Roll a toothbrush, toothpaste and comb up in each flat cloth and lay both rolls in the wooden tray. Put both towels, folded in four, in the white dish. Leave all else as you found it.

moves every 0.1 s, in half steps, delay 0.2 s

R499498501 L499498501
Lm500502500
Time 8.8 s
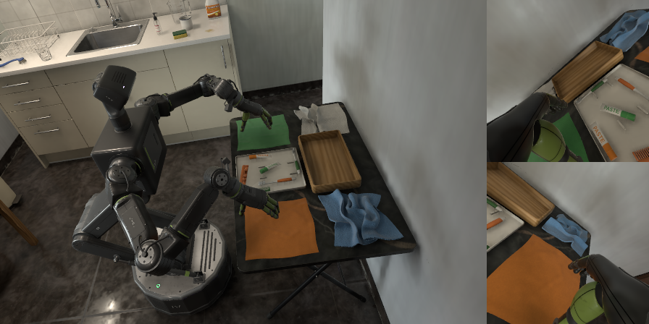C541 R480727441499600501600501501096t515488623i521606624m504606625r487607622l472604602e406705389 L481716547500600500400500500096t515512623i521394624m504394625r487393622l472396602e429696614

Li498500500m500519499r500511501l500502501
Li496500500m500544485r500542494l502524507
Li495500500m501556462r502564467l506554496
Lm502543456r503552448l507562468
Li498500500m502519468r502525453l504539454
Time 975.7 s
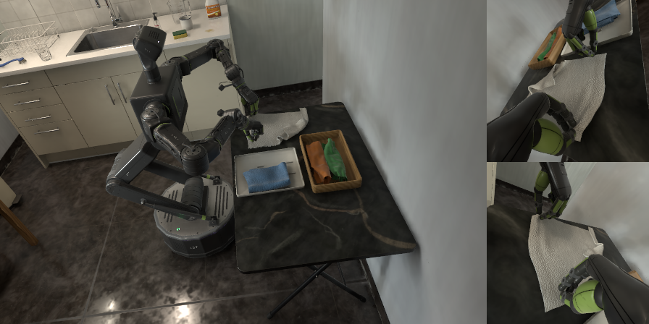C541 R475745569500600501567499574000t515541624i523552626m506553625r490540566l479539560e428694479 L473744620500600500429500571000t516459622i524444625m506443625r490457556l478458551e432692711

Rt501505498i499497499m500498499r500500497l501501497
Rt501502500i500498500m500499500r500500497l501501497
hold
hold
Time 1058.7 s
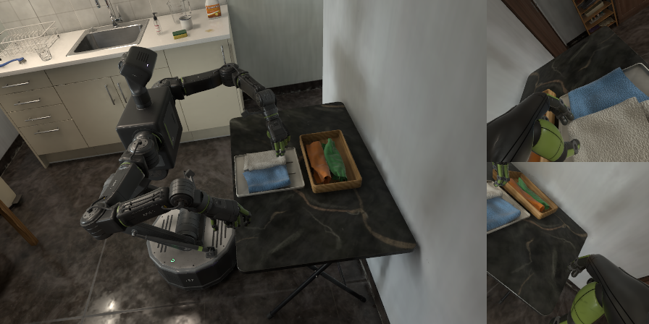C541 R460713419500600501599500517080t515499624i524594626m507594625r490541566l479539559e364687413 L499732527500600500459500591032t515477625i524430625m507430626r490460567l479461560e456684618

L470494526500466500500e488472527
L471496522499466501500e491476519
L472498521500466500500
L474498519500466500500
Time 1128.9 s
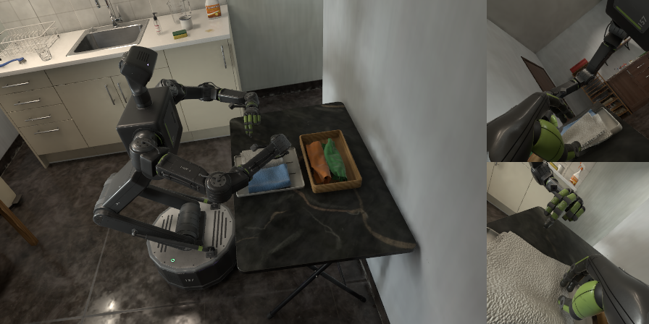C541 R501749540500598521500479598012t515533624i524560625m506560625r490540566l478539559e448708456 L473736566499562421500579562040t515480624i524426625m506425625r490460566l479461559e414730659

hold
Rm501500500 L524506492504498498500
L548516484507498498500
L552518480508500500500
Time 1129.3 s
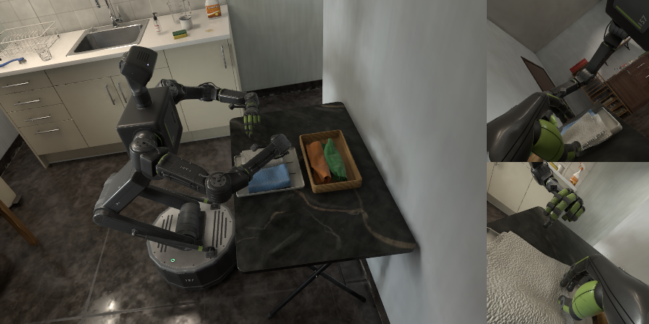C541 R501749540500598521500479598012t515533624i524560625m506561625r490540566l478539559e448708456 L475737566500563422500578563040t515480624i524426625m506425625r490460566l479461559e416731658

L543518480508500500500e542496470
L531516482508500500500e532494478
L521514484e522498482
Rt499499501 L509514484504500498500
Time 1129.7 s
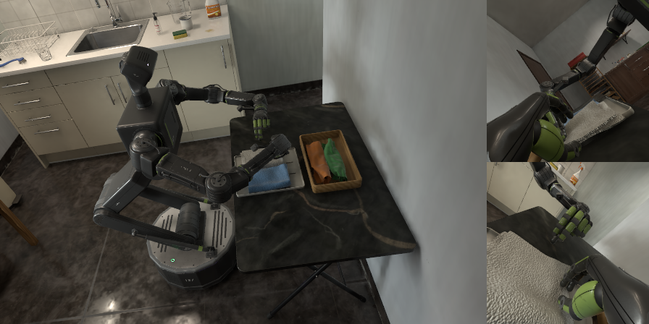C541 R501749540500598521500479598012t515533624i524560625m507561625r490540566l478539559e448708456 L485741562500567426500574567040t515480624i524426625m506425625r490460566l479461559e424731652

Rm499500501 L502514486
L498514487
L498514487
L498512487
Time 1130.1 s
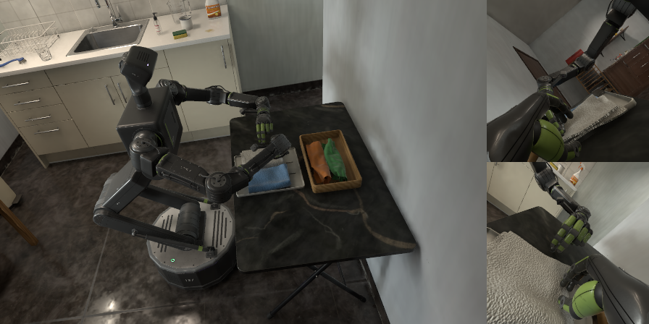C541 R501749540500598521500479598012t515534625i524560625m506561626r490540566l478539559e448708456 L486745559500568427501573568040t515480624i524426625m506425625r490460566l479461559e426732649

L498510487
hold
L497500497
Rm501500499
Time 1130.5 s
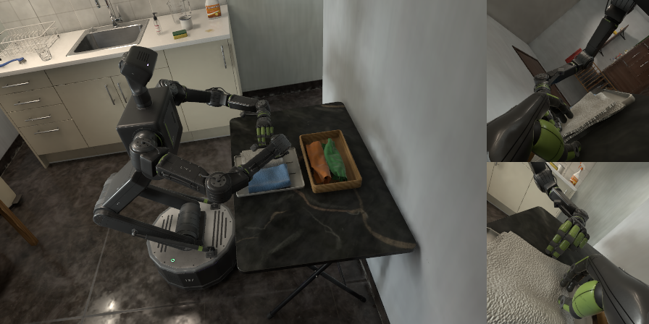C541 R501749540500598521500479598012t515534625i524560625m506560626r490540566l478539559e448708456 L486747556500568427501573568040t515480624i524426625m506425625r490460566l479461559e426733647

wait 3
Rt500498499
L499498501
hold
L500498500
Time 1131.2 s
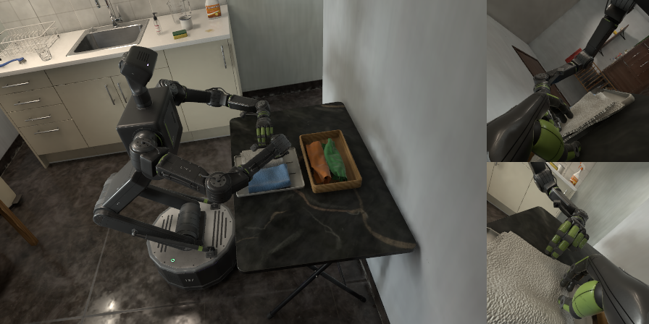C541 R501749540500598521500479598012t515534624i524560625m507560625r490540566l478539559e448708456 L486747556500568427500573568040t515480624i524426625m506425625r490460566l479461559e426733648

Rm499500501
Rt500498501
L498498493
L498498484
L498498479
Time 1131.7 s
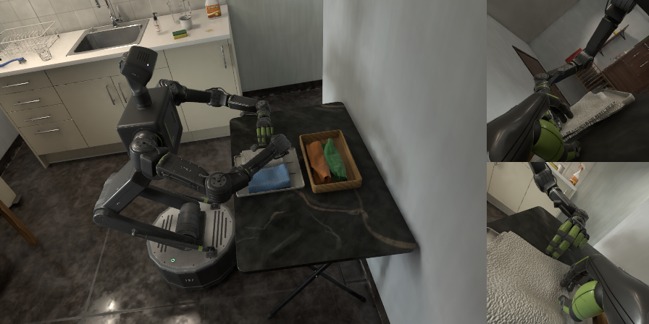C541 R501749540500598521500479598012t515533624i524560625m506560626r490540566l478539559e448708456 L486747556500568427500573568040t515480624i524426625m506425625r490460566l479461559e427733647

L498500476
Rt499498501 L498500479
L499498483
Rm501501500 L500498486
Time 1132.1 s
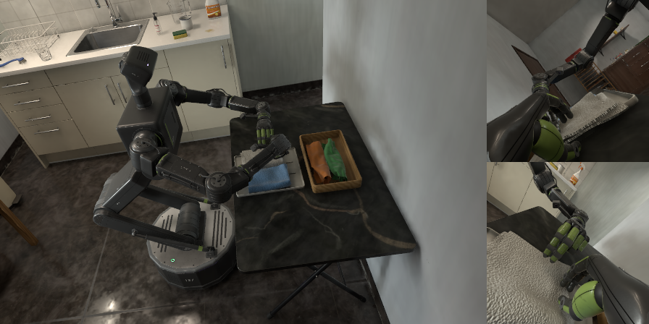C541 R501749540500598521500479598012t515533624i524560625m506560626r490540566l478539559e448708456 L486748552500568427500573568040t515480624i524426625m506425625r490460566l479461559e428734645

L498498490
Rt500498501 L498496493
L498490496
L497486497
